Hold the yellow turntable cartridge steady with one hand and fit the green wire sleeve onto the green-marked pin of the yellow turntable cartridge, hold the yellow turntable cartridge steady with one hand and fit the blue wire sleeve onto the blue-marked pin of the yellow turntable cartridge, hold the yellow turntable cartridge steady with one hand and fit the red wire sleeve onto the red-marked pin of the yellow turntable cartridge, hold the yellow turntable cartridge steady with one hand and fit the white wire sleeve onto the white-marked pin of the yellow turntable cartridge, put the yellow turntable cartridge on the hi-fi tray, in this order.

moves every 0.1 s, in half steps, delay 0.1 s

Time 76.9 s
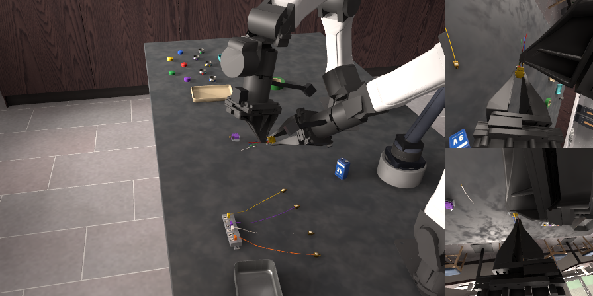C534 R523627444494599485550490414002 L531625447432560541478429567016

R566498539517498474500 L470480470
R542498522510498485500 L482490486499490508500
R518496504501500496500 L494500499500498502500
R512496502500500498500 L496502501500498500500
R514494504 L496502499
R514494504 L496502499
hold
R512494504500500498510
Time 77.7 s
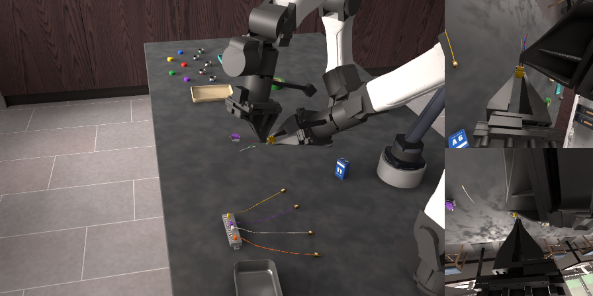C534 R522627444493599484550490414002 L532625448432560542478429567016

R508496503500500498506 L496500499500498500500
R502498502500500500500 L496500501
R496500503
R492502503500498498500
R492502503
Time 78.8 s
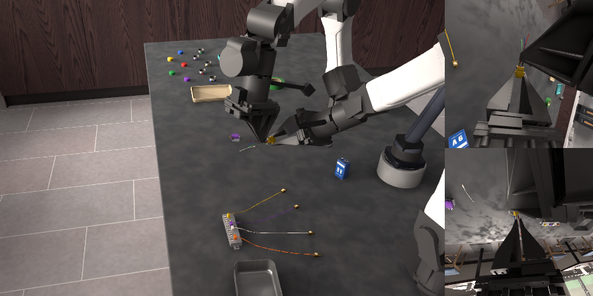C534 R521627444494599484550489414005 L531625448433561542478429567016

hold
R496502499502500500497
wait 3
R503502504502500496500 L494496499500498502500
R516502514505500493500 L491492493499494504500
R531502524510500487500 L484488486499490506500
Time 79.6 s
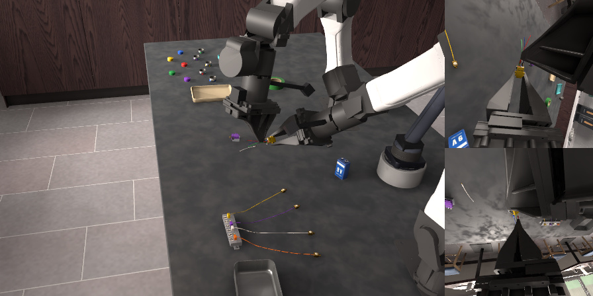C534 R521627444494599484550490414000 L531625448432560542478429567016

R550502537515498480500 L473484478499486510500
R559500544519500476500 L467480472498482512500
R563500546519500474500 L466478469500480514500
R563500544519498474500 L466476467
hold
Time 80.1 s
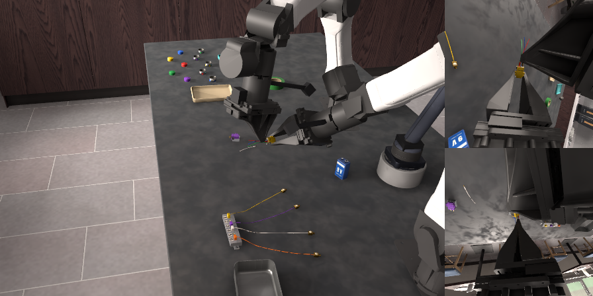C534 R523627445495599486550490414000 L531625447432560542478429567016

L466478467498480514500
hold
hold
R534496520510498487500 L480486483501488508500
R510494501502500498508 L492492497504496502500
R504494499502500500500 L496494499504498502500
L494494497502498502500
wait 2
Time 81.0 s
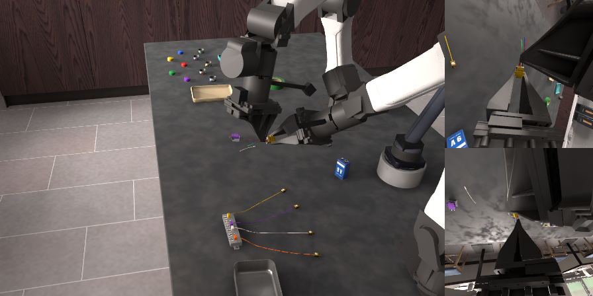C534 R522627444494599486550491414000 L531625448432560543479428567016

hold
R504494501
R502484502
R501472506
R497460526502504498500
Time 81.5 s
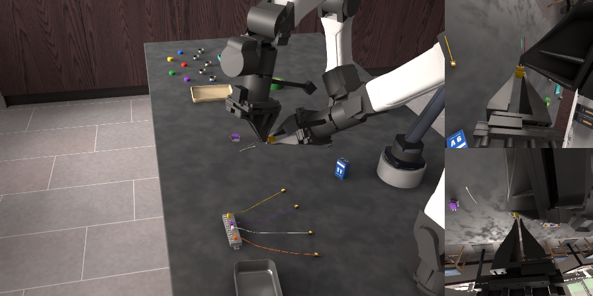C534 R523625445495599487549491414006 L531625448432560543479428567016

R496460550506508499506
R496494574511516495500
R499532589513522494500
R507560600515524490500
R508566594515522490500
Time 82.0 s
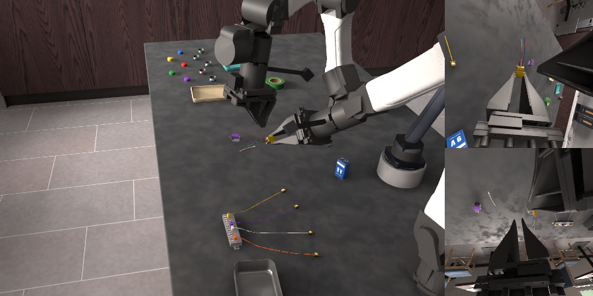C534 R522624457498600494541495409012 L531625448432560543479428567016

R507572573513516492500
R504576551511510493500
R498570528507504495500
R493564511
R491554505
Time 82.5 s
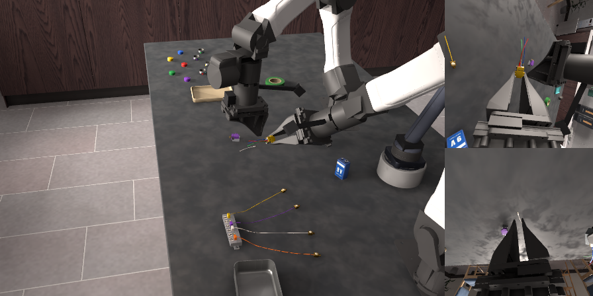C534 R523641472504600503529502404012 L531625448432560543479428567016

R495542505
R497524506
hold
hold
R492506503
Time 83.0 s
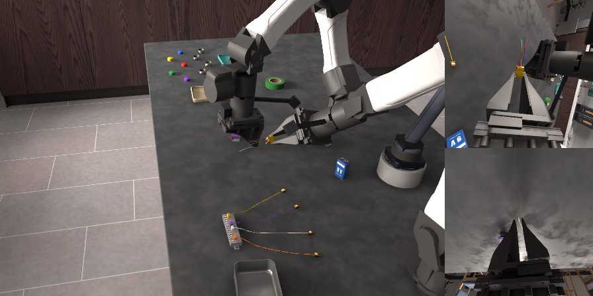C534 R521648472505600504529502404012 L531625448432560543479428567016

R486504500
R486502498
R490502499
R496510503502498498500
R499518506505498495500
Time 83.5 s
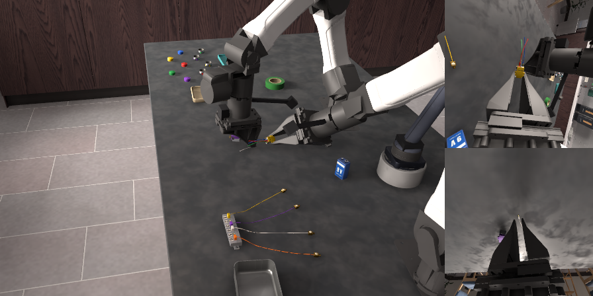C534 R520648472505600504529502404012 L531625448432560543479428567016

R499516504
hold
hold
R498512504502500498497
R498512504502500498497
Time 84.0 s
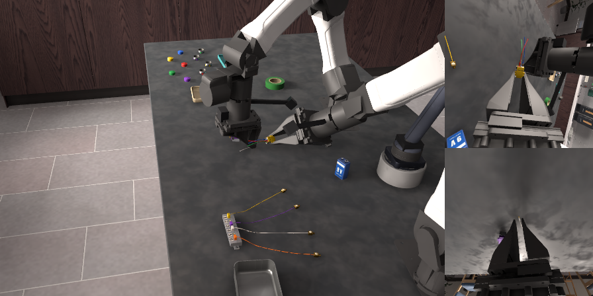C534 R520649472507600505530503405012 L531625448432560543479428567016

R499512504502500498497
hold
R499512506504500499497
hold
hold
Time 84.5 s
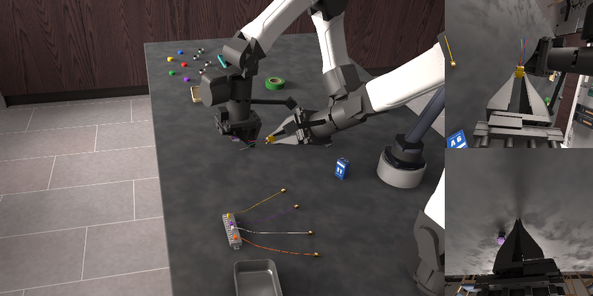C534 R520649472507600505530503405001 L531625448432560543479428567016

R497512506502500498505
hold
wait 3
R498472504502500500500
R494430497498498504500
R490404466493494509500
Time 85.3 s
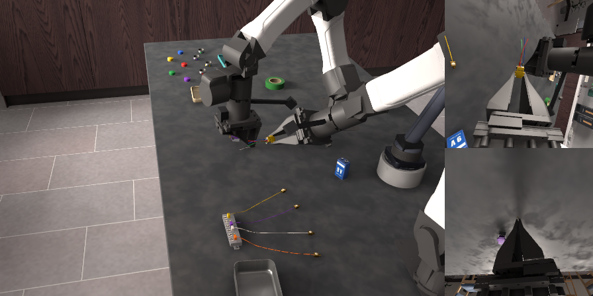C534 R520648472508600505530503405002 L531625448432560543479428567016

R486398434486488514500
R487416412486484514500
R491434410488484513500
R495448415489484511500
R498456421491486509500
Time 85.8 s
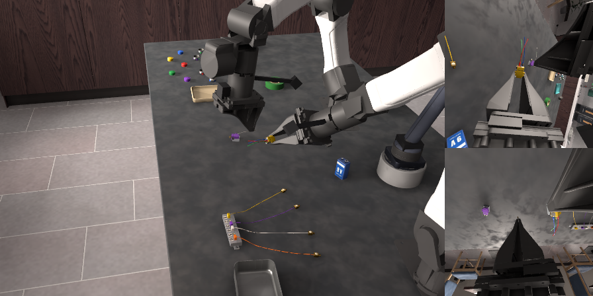C534 R517628457499600497539498408002 L531625448432560543479428567016

R501464432491488509500
R503476442493488509500
R510498469495492505500
R517518492498498504500
R520524505
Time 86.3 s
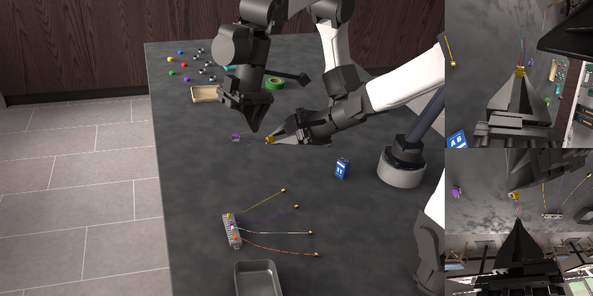C534 R517620443491599489549495413002 L531625448432560543479428567016

R517514510
R509500505498500504500
hold
hold
hold
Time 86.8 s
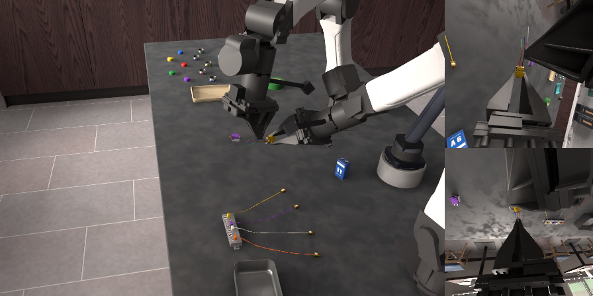C534 R520625444491599489549494413002 L531625448432560543479428567016

R506498503
R509498505
R507498505
hold
hold
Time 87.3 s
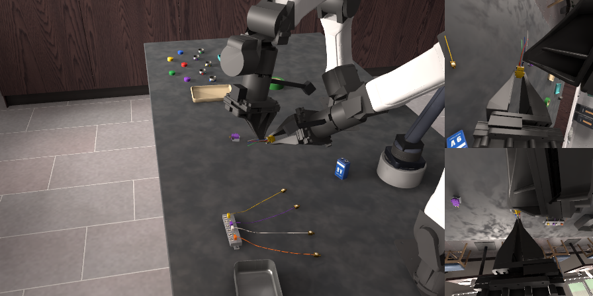C534 R521625445491599489549494413002 L531625448432560543479428567016

hold
hold
R502496500
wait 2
R508496503
R513498508500500500500 L493494493500496502500
R523500513505500495500 L489492489499494504500
R534500520509500489500 L484488482499490506500
R548502532514498484500 L475480473499484510500
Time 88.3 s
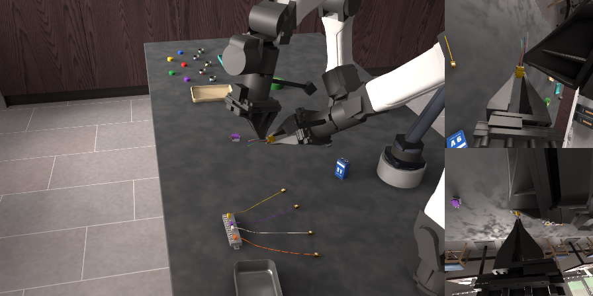C534 R522626445491599488549494413002 L531625448432560543479428567016

R565502543519498476500 L468474464498480514500
R571502547522498473500 L465470461500478516500
R576500550524498469500 L461468459500476516500
R578500550 L461468459
R573500546522498471500 L465470461
R545498526512498483500 L479480479501486510500
R517496506502500496500 L493488495501496504500
R512496502500500498500 L494490497502498502500
R513496506502500498500 L495492495
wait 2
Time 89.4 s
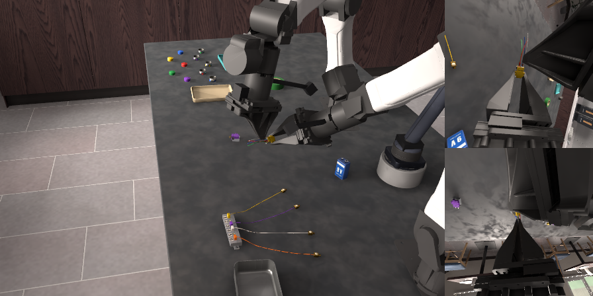C534 R522626445490599488548494413002 L531625448432560543479429567016

R510496503500498498510 L495492495
R504496501500500500506 L497492496
R496498501
R488502500502498498500
hold
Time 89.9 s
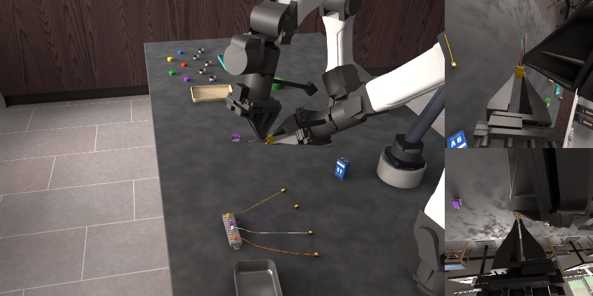C534 R521626445490599488548494412005 L531625448432560542479429567016

hold
R496504501
hold
hold
R499504496
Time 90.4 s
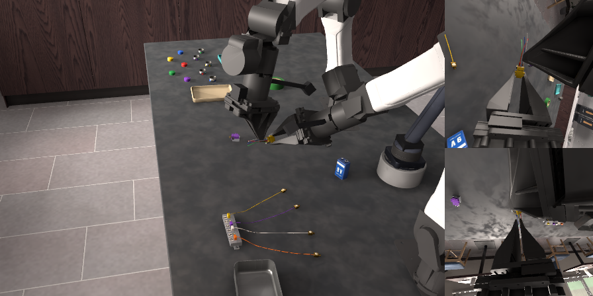C534 R521626445490599489549495413005 L531625448432560542479429567016

R501504490
hold
hold
hold
R502502496500500498497
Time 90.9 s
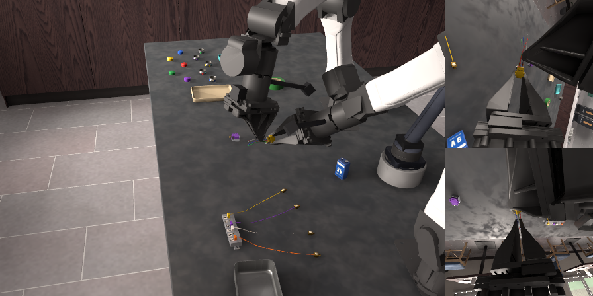C534 R521626444490599488549495413005 L531625448432560542479429567016

hold
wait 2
R508504501502500496500 L495490495
R519504509505500493500 L489488489501494504500
R536504519510500487500 L484484482501490506500
R552504533515498480500 L475478475501486510500
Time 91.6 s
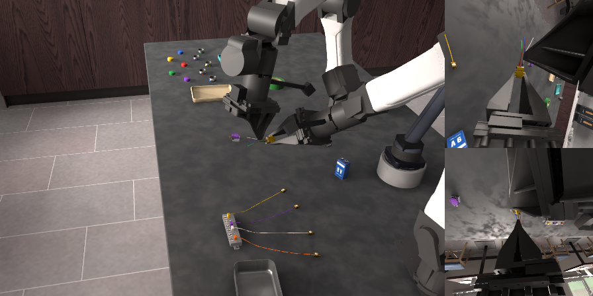C534 R521626445491599489549495413000 L531624448432560542479429567016

R563502540519498476500 L470474468500482512500
R569500543520498472500 L466470465500480514500
R569500543520498472500 L466470463500480514500
hold
R569500541
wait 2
R538498521510500485500 L480480479501488508500
R510496503502500496508 L491488493502496502500
R506494501500500498500 L493490493502498502500
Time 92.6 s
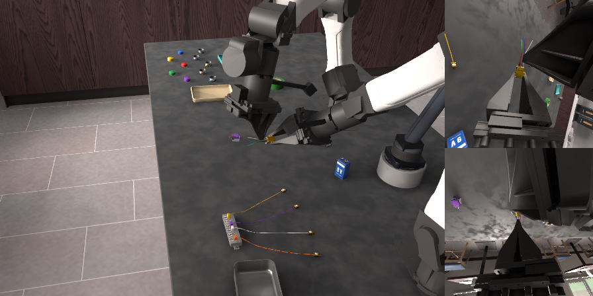C534 R522626445491599490549496413000 L531625447432560542478429567016

R508494503502500498500
L495490493
hold
R505484505
R505468509
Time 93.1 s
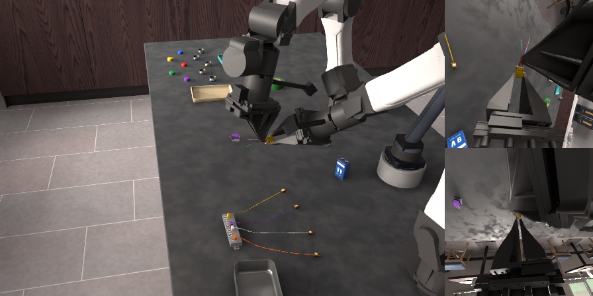C534 R522626445491599490548496413006 L531624448432560542479429567016

R503446521
R503434541498500500528
R507456571501500496500
R512488594503502494500 L495492493500498502500
R519512605505502491500 L494500499493496495500
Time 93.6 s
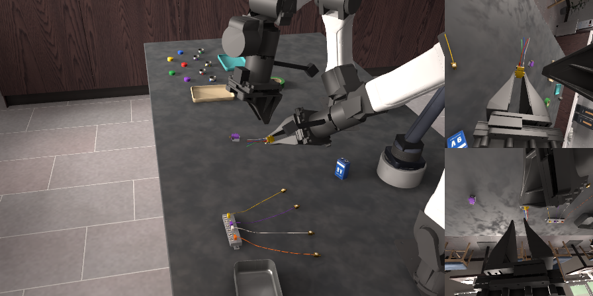C534 R522617453493599491548496412031 L531624447432560542479429567016

R519520605505502491500 L495510507484496486500
R513518603503502490500 L499518520475496475500
R511518602503502490500 L505528527468498468500
R510516606505502491500 L508534531463498461500
R512518606505500493500 L508536529459498458500
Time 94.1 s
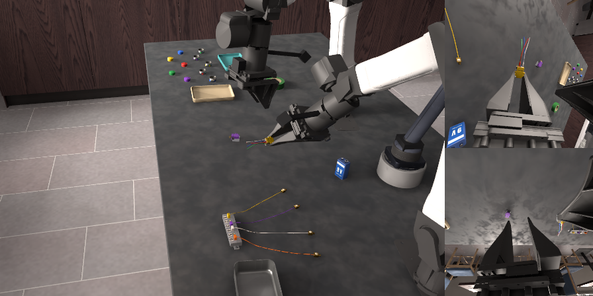C534 R525622478500600497546497411034 L531628450442575531468443576016

R515516605505500493500 L509534527459498460500
R516512597505500493500 L507534521462498463500
R514508578505500495500 L506536517466498467500
R513506558505500495500 L504540513471496472500
R510504536 L505552507480496481500
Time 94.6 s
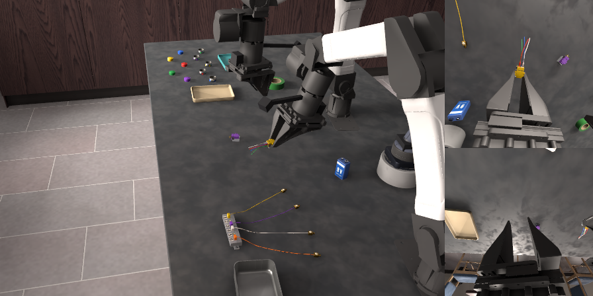C534 R528626501507600502545498411034 L533635458469595504456482588016

L504564501489498491500
R505498507 L502560496
L501548496
L501538496
L501534494
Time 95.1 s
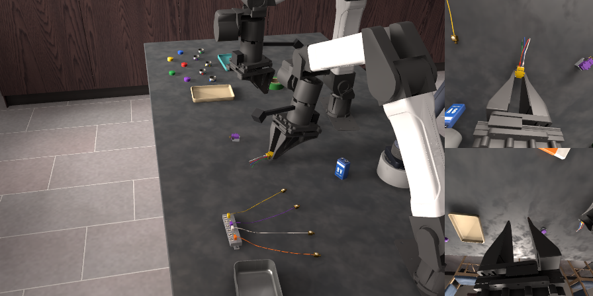C534 R529627505509600503544498410034 L534646459476597496455492589016

L501528494
hold
hold
R503498504500500500503 L501528494496498498516
hold
hold
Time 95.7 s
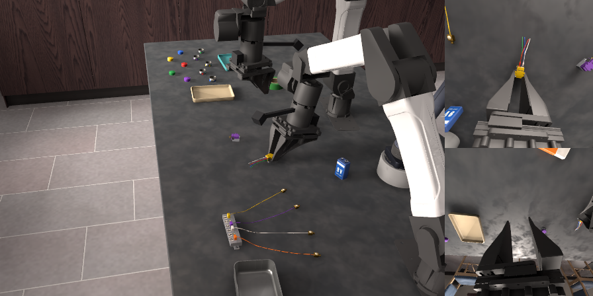C534 R528627505509600502544498410037 L533647459476597496455492589016

hold
hold
hold
hold
L503526492
hold
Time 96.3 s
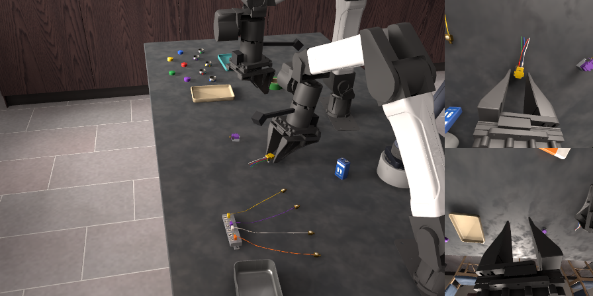C534 R528627506509600503544498410037 L534647459476597497455492589032

hold
R501500490 L503500494498498498500
R498504469 L502456498502500500500
R497508445502500502500 L502424486
R498512421 L501412464504500501500
R496514405 L502422440
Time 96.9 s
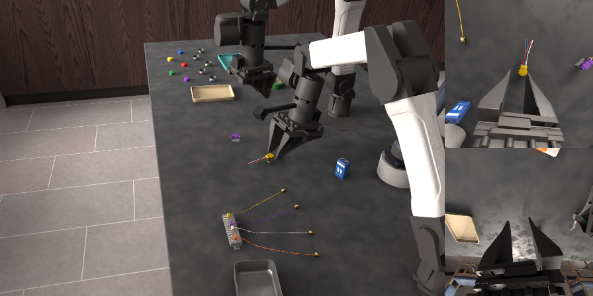C534 R529628499508600503544499410037 L534641456476597494455494589032

R495514397 L501446417
R498514391502500500500 L502470404502500502500
R502516389 L505484398
R506518390502500498500 L507486396
R506518392502502500500 L506482394
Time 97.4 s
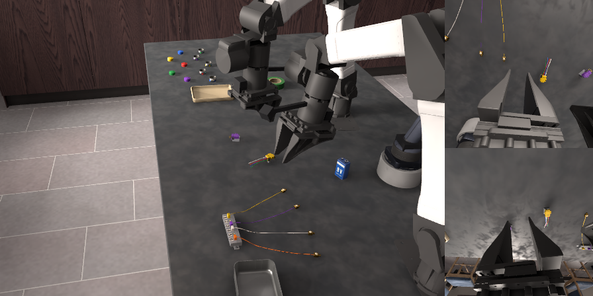C534 R529631474508600505545501411037 L535631436475597496455492589032

R504528406502502500500 L505482396
R506546436502500498500 L505484402
R507554465 L505490414500502500500
R504548482 L505494432
R503534494 L506496454
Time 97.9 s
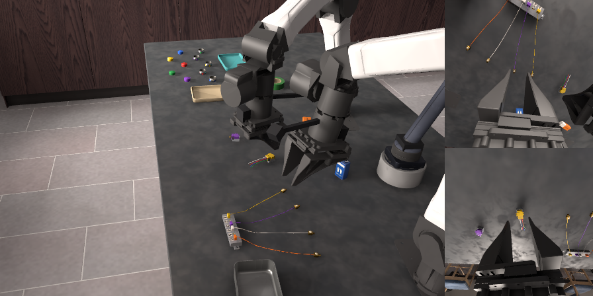C534 R530639458508599506545502411037 L536628412475597495455492589032

L503498478
hold
L502502496500500498500
R504510501
hold
R504516501502502498500
R504526501502504498500
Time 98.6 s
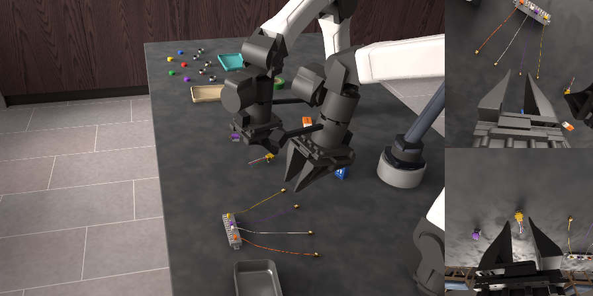C534 R530641458507600506545502411037 L536627408475597496455492589032

R504534502
R506534503502502498500
R506530501
R504526501
R504520502
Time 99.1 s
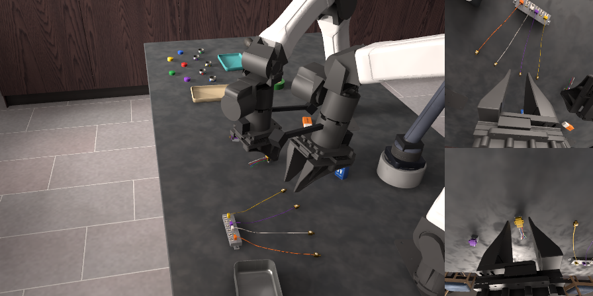C534 R530646458507600506543502410037 L536627408475597496455492589032

R504514502
hold
hold
hold
R504508502502502498494
hold
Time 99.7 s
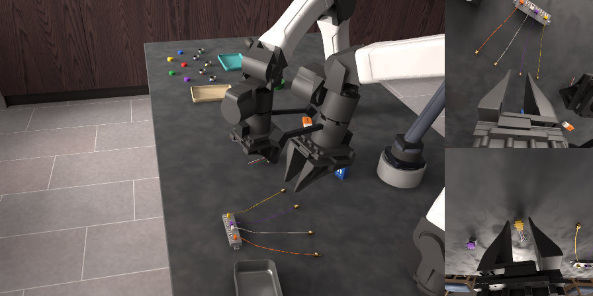C534 R530648458507600506543502410037 L536627408475597496455492589032

R504508501502500498494
R504508501502500498494
R504508502502500498494
R504508502502500498494
R504508501502500498494
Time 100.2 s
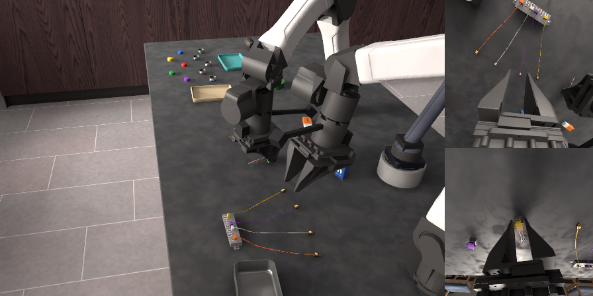C534 R530648458508600506543502410023 L536627408475597496455492589032

R504508501502500498494
hold
R504508502502500498494
R504508502502500498494
R504508501
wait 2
R498480500500500500500
R494452501498500502500
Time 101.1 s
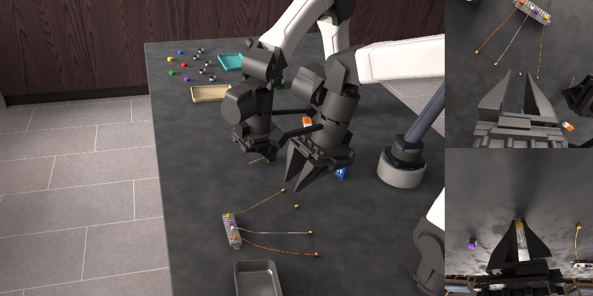C534 R530648458508599506543502410016 L536627408475597496455492589032

R486428512498500504500
R478418533
R465438570496504503500
R455470599498504502500
R455492611498504500500
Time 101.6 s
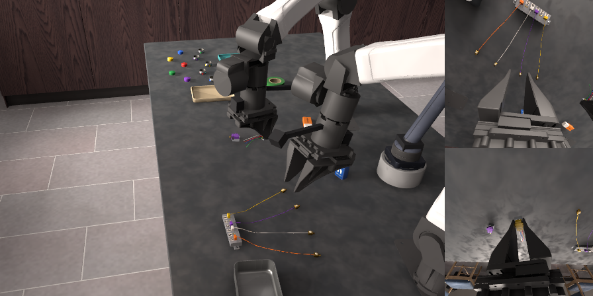C534 R526635467508600505541502409016 L536627408475597496455492589032

R460498610500502498500
R460496610501502496500
R455494611499502496500
R455494613499502496500
R453498613499502496500
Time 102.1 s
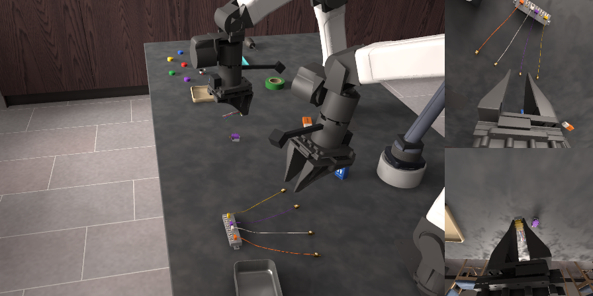C534 R515635494511599505539500408016 L536627408475597496455492589032

R454500609498502498500
R456502607499502496500
R456504607499502496500
R456506609501504496500
R457504611500504498500
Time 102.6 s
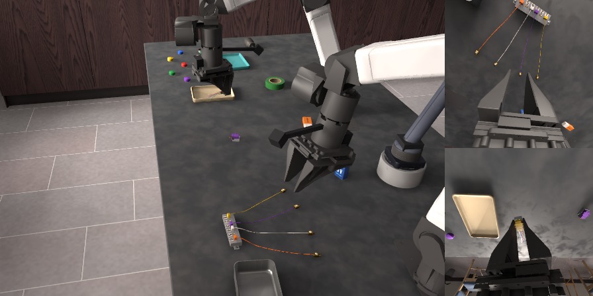C534 R504635519513599502536498407016 L536627408475597496455492589032

R460504606498502498500
R464516588
R471534567500500500500
R489548541500502498500
R500548518501500496500
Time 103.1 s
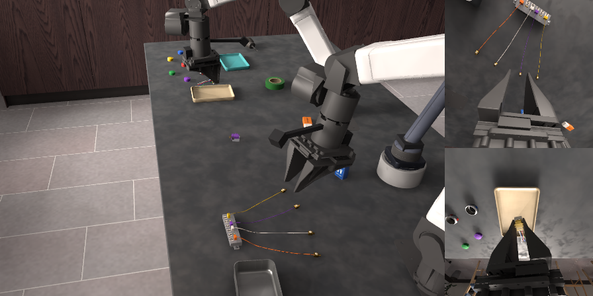C534 R496638539513599501534496406016 L536627408475597496455492589032

R505536507
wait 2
R504510502
R504512502
R504520502
R504530502
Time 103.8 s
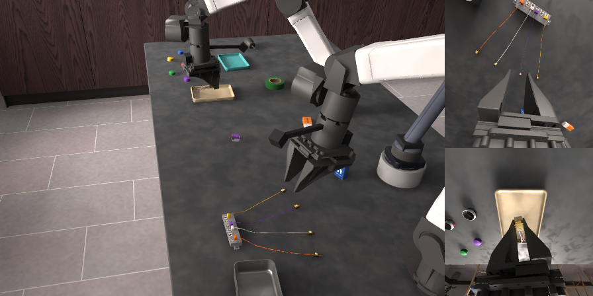C534 R496643540514599501534496406016 L536627408475597496455492589032

R506536503
R509538505501500496500
R508532503
R505526505
hold
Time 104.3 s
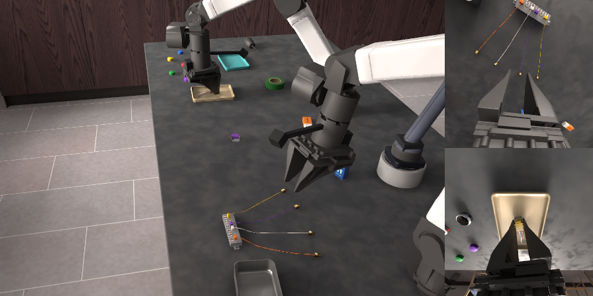C534 R496647540514599501534496406016 L536627408475597496455492589032

hold
R505526505501500496514
hold
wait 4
R505502505500500498500
R501470504502500500500
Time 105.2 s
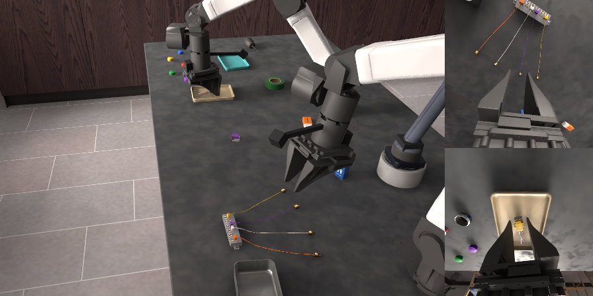C534 R496648541513599501534497406030 L536627408475597496455492589032

R502440502502500502500
R500416502
R513412496
R534418488
R546432484
